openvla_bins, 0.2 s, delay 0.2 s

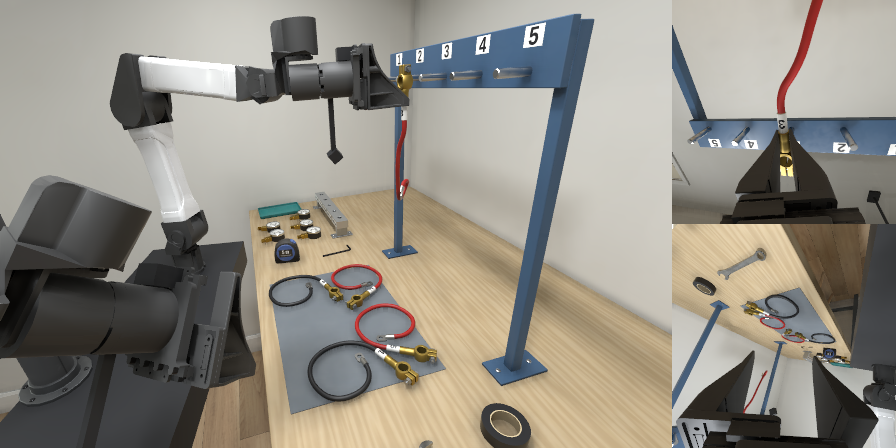R -128 157 368, 46 29 84, -88 5 46, 75. L 117 -218 591, 99 -10 6, -10 -38 92, 13. Camera 482, -6 -92 -40

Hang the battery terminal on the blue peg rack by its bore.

128 128 128 128 128 128 255 128 127 127 128 129 128 10
